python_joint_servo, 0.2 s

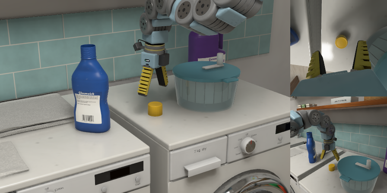R joints -8 -4 -13 29 -26 -33 -30, 417 87 86, 4 2 -100, 43 -90 0, 92. Torso joints 576. Base. Camera -712 782 537, 81 -48 -34, -51 -86 -1
arm.servo_j([-0.133, -0.072, -0.234, 0.514, -0.446, -0.584, -0.519])
arm.gripper.move(0.092)
torso.move(0.576)
base.move(0.000, 0.000, 0.000)

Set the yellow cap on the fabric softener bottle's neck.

arm.servo_j([-0.092, -0.060, -0.219, 0.495, -0.438, -0.589, -0.514])
